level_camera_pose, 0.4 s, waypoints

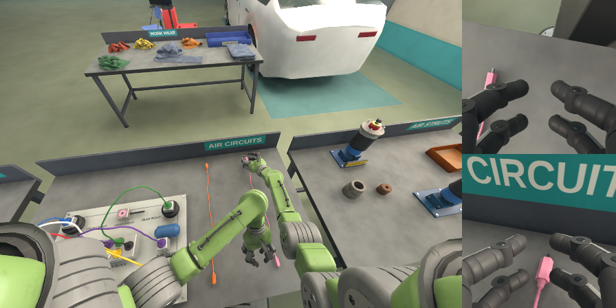R 95 771 593, -40 41 82, 90 0 44, 19, tips 19 -18 147, 18 17 147, -18 17 147, -18 -17 146. L 101 704 91, 14 90 -41, -95 0 -32, 19, tips 18 18 147, 18 -17 146, -18 -18 147, -18 18 147. Base. Camera 816, 0 78 63, 100 0 0
R524693398460541582590500544019t500500500i500500500m500500500r500500500 L525676273514590459405500468019t500500500i500500500m500500500r500500500 B500500500

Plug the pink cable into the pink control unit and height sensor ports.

R524697398460539583590499543019 Lt500500499m500499500
